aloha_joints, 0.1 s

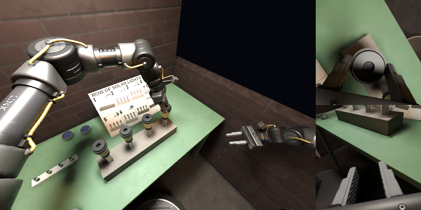R joints 67 72 -110 83 -12 65 -148, 426 -399 98, 7 95 -32, 100 -4 8, 35. L joints 102 5 -99 82 -64 19 74, 541 -50 241, -4 -34 -94, -99 15 -1, 56. Torso joints 706. Base. Camera 131 -2 666, 70 -1 -71, -2 -100 0
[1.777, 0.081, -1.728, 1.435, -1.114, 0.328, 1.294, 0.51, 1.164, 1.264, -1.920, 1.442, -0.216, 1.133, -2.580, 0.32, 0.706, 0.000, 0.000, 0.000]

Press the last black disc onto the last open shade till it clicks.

[1.766, 0.081, -1.733, 1.431, -1.108, 0.320, 1.288, 0.42, 1.164, 1.264, -1.920, 1.442, -0.216, 1.133, -2.580, 0.32, 0.706, 0.000, 0.000, 0.000]
